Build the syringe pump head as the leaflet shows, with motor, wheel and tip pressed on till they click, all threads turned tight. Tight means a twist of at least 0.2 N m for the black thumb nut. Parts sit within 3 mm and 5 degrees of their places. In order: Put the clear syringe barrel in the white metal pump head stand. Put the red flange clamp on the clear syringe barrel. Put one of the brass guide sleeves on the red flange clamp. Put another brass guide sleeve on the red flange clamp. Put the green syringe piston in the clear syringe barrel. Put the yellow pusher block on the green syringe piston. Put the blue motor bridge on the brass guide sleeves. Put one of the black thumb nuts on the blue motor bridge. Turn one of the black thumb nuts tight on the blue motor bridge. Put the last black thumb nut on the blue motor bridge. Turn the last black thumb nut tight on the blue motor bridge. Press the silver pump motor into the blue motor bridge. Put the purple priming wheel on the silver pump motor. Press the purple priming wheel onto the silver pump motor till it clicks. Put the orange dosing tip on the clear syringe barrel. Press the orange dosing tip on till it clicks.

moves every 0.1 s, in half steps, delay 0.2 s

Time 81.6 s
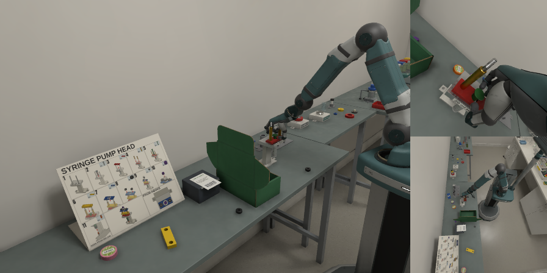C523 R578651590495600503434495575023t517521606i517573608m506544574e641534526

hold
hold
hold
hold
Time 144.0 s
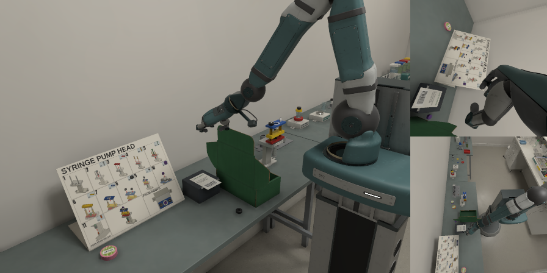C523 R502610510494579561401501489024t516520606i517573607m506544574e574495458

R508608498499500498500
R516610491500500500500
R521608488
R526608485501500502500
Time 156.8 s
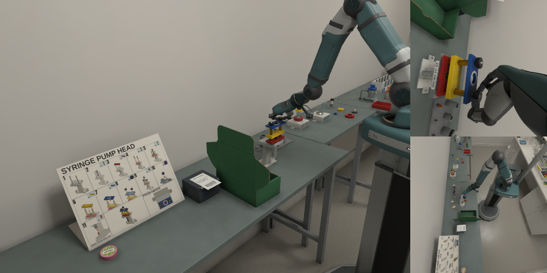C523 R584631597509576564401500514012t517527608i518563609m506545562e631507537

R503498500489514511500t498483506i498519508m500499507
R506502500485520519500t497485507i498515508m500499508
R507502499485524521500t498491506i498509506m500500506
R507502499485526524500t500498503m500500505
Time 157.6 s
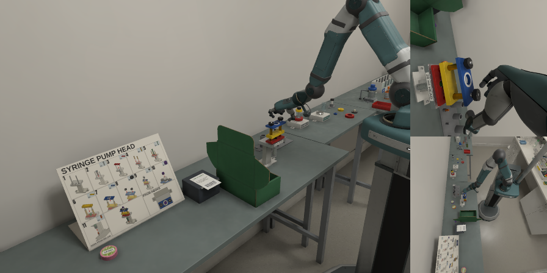C523 R585631597504588548410483539040t515509616i515584617m506543573e633507537

R507504499485524524500
R507504499483524526500
R508504497483526526500
R508504497483524526500
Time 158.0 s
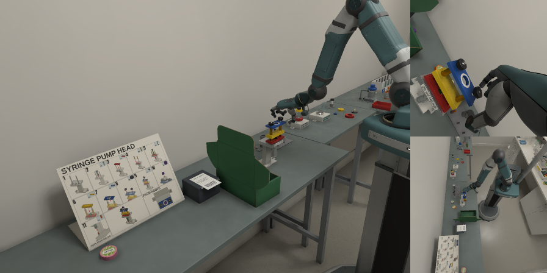C523 R587632596496593537422474557040t515509616i515584617m506543574e633507539

R508504497485522521500
R508504497487518519500
R506502497492514514500
R503502497494508509500
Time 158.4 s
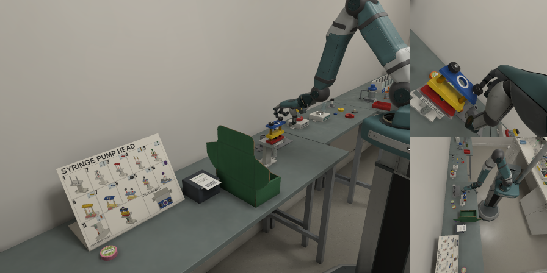C523 R588633595485595527438470572040t515509616i515584617m506543574e634508540

hold
hold
hold
R518500490500502500500
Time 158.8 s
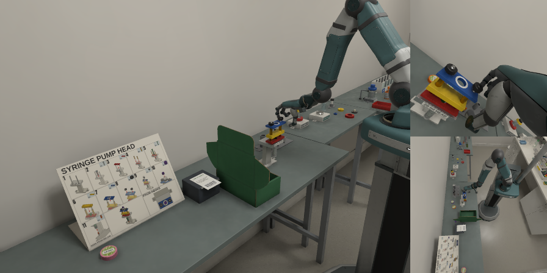C523 R588633594481595524443469576040t515509616i515584617m506543574e634508540

R535500478
R534498469
R519500466
R498502467500494500500
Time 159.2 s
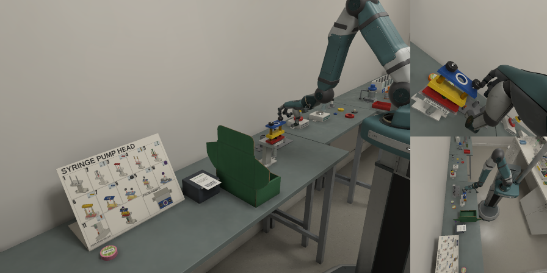C523 R593633592482595525444469577040t515509616i515585617m506543574e635507539

R478502471500490500500
R463500483500490500500
R453502499500490500500
R459502519i501504501
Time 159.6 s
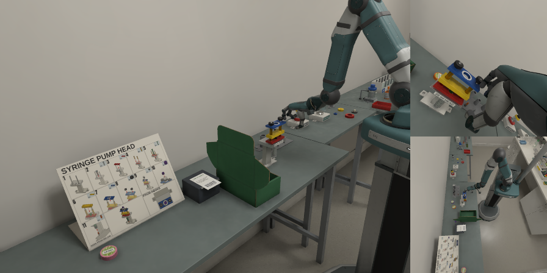C523 R592633585480595524442469575039t515509616i514582616m506543574e634506537

R473504533499500499500i501507501
R499502535499504499500i500507501
R520500531500508500500i499506501
R536500518500510500500i498503500
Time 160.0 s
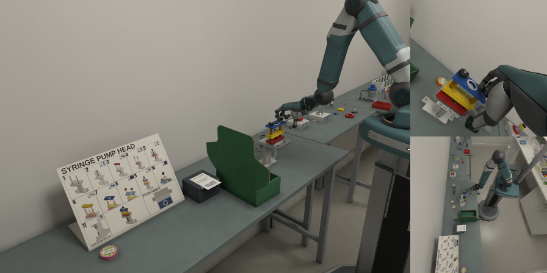C523 R586634589480595524440469573039t515509616i517583617m506543574e632508538

R544500504499510501500
R538500484i498496499
R524500473500500500500i499494500
R500500469501494499500i500494500
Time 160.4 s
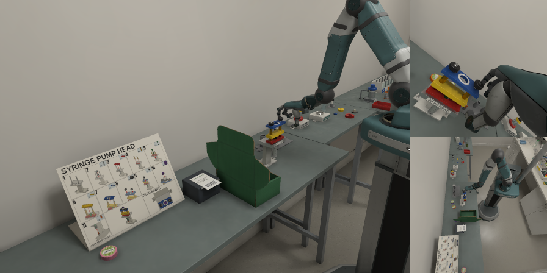C523 R592633591481595525444469577043t515509616i515591617m506543574e635507539

R480502472500492500500
R463502483500490500500i501497500
R453502499499490499500i501500500
R458502517i501503500
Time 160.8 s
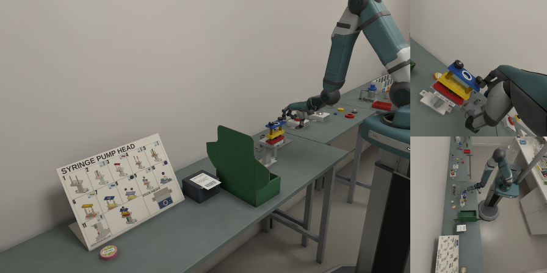C523 R592633585480595525442469575039t515509616i514582616m506543574e634507538

R475504531500500500500i501506501
R498502537500506500500i500508501
R517502534500508500500
R520500531500508500500i498504500
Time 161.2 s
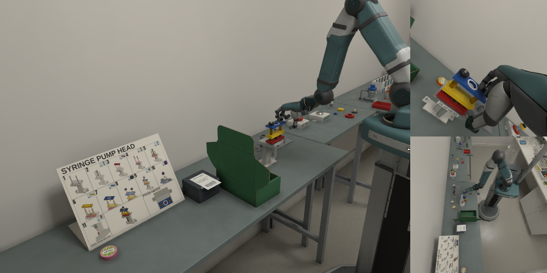C523 R586634588480595524439469573038t515509616i517581616m506543574e632508539

R513500524499506501500i498500499
R506498514i498499499
Ri499498500
R501500501500500500500i500498500
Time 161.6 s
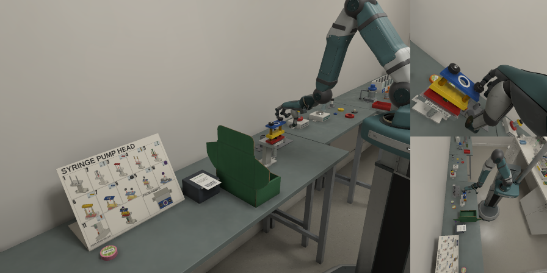C523 R588634594481595525443469576041t515509616i515587616m506543574e633508540

hold
R503500500
R517500491500502500500i500499500
R531500480500504500500
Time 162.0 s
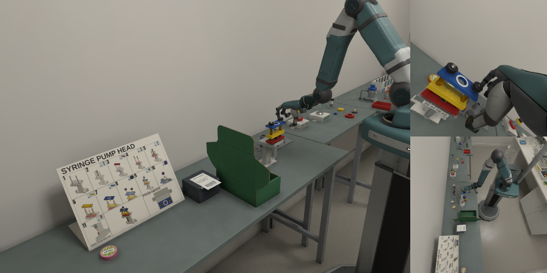C523 R589634594481595525443469576040t515509616i515585616m506543574e633508540

R531498471500502500500
R518500467
R498502467500494500500
R478502471500490500500
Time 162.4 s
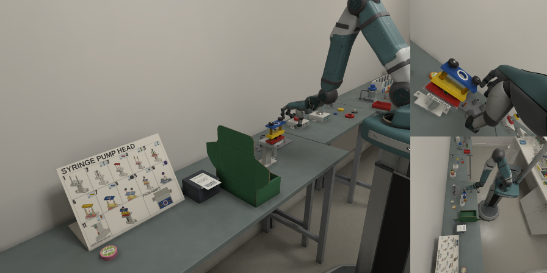C523 R594634589481595525444469577040t515509616i515585616m506543574e635507539

R463500483500490500500
R455502498499490499500i501502501
R461502517i501505501
R473504533499500499500
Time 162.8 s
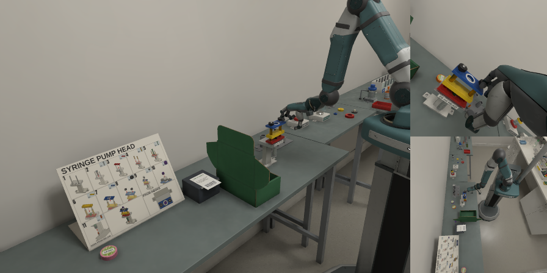C523 R589633585480595524440469573037t515509616i515579616m506543574e633507537

R498502537500506500500i500507501
R519500532500508500500i499506501
R537500519500510500500
R544500504500510500500i498499500
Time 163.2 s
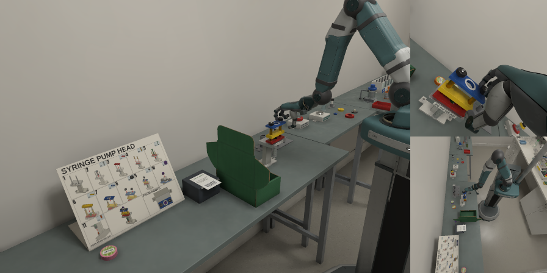C523 R587634591481595524441469575042t515509616i517588617m506543574e633508539

R538500484i498496499
R522500471500500500500i499494499
R500500469500496500500i500495499
R480502472500492500500i501496500
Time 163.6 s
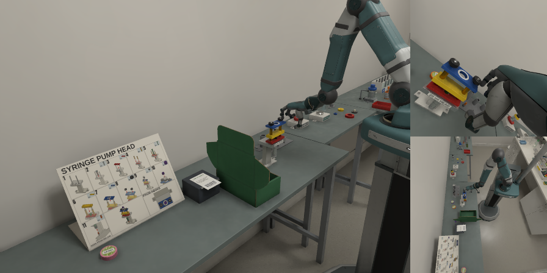C523 R594634589482595525444469577041t515509616i514587617m506543574e635507539

R463500483500490500500
R453502499500490500500
R458504517
R475504531499500499500i501506501
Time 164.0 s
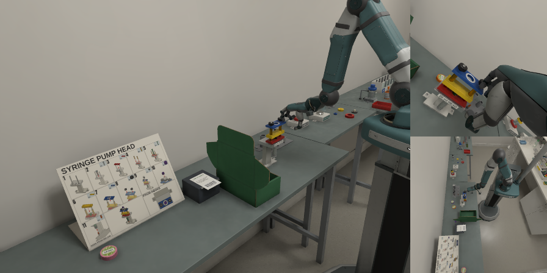C523 R589634585480595524440468573037t515509616i515579616m506543574e633507538

R499502535499506499500i500507501
R519500532500508500500i499506501
R537500519500510500500i498504500
R545500505499510501500i498500499
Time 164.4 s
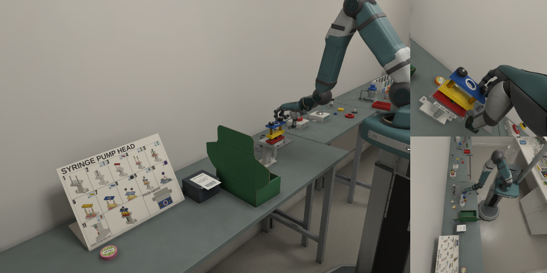C523 R587634591481595525441469574042t515509616i517587617m506543574e632508540

R539500485i498496499
R522500471500500500500i499494499
R500500469500494500500i500495500
R480502472500492500500i501496500
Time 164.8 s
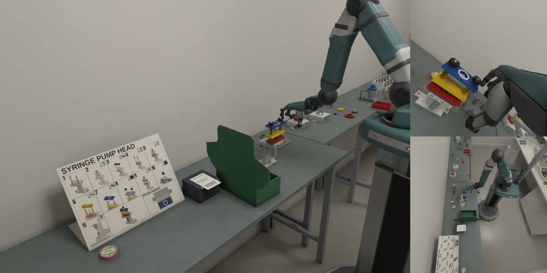C523 R594634589481595525444469577042t515509616i514588616m506543574e635507540

R463500483500490500500i501498500
R453502496499490499500
R459504519i501503501
R473504533500500500500i500505501
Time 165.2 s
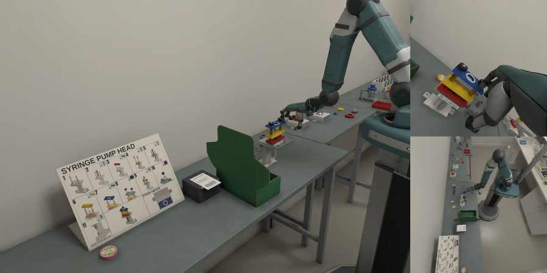C523 R589634585480595524440469574037t515509616i515579615m506543574e632507538

R498502537500504500500i499506502
R520500534500508500500i499506501
R541500521500510500500
R551500505499512501500
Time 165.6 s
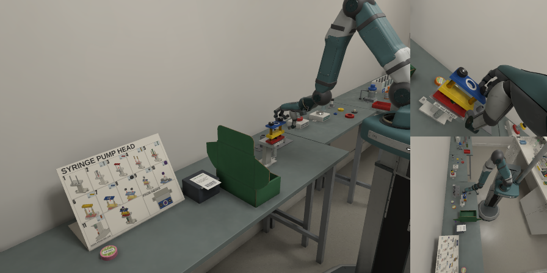C523 R587634591481595525441469574041t515509616i516587618m506543574e632509540

R542500485i499496499
R525498471500502500500i499495499
R498500467501494499500i500497500
R476500471500490500500
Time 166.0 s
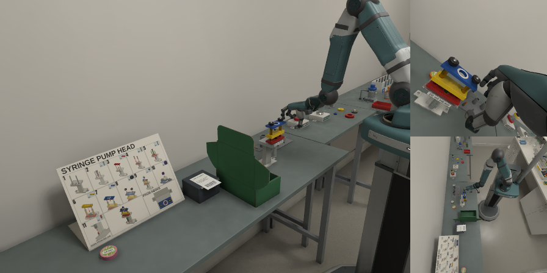C523 R595634589481595525445469577041t515509616i515586617m506543574e635507540

R457500483499488499500
R448502496499490499500
R453504516i501504501
R472504531i500506501
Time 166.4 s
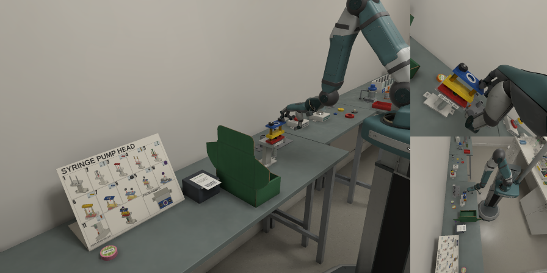C523 R588634585480595524439469573038t515509616i515580616m506543574e632507538

R502500535500506500500i500502500
R527496529500510500500
R543498517500510500500
R550500504500510500500i499497499
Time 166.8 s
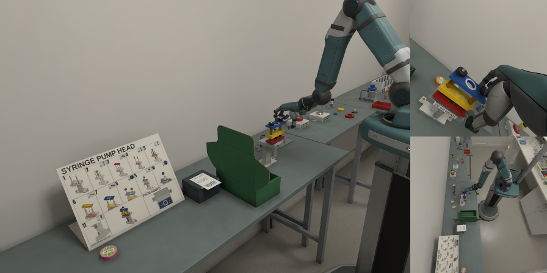C523 R587634591481595524441469575041t515509616i516587617m506543574e632509540

R544500484i499494499
R527498470i500494499
R497500466501494501500i500498500
R474502469500490500500i500501500
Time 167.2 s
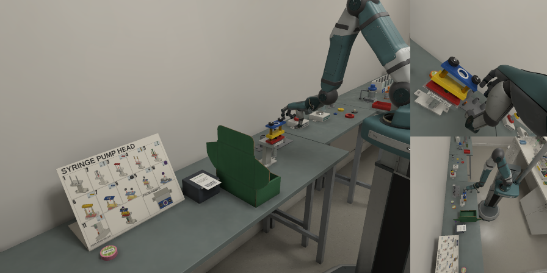C523 R595634589482595525444469577039t515509616i515583616m506543574e635507540

R457500483500488500500
R449500498500490500500i501503501
R453502516i501505501
R472502531
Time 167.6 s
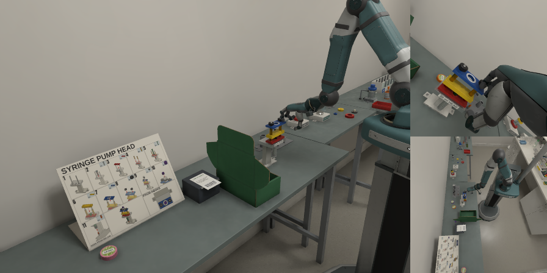C523 R588634585480595524439468573037t515509616i515579616m506543574e632508538

R503500534499506499500i500502500
R527498529500510500500i500499500
R543500517500510500500
R550500504500510500500
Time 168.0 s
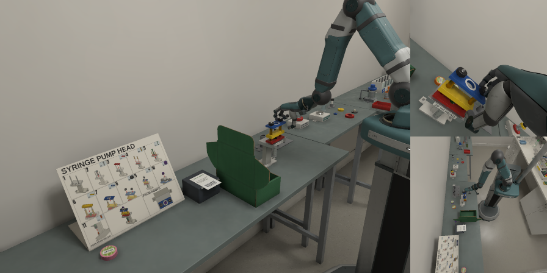C523 R587634591481595524441469575042t515509616i516588617m506543574e632509540

R544500484i499494500
R528498469
R498500465500494500500i500499500
R474502469500490500500
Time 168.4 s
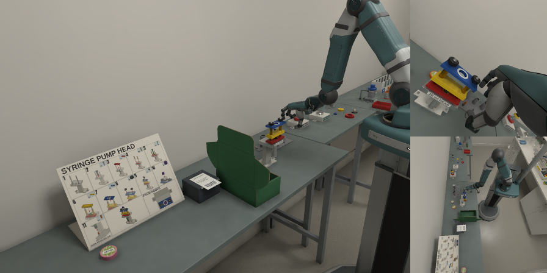C523 R595634589482595525445469577039t515509616i515584617m506543574e635507540

R457500483500488500500i500501500
R449500498500490500500
R455502517i501505501
R472502531i500507501
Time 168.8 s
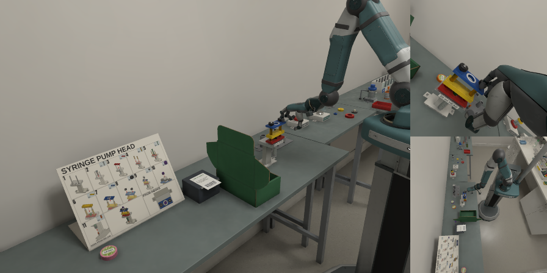C523 R588634585480595524439469573037t515509616i515579616m506543574e632507538

R502500535500506500500i500502500
R524498529500508500500
R521500518500506500500
Ri499497499
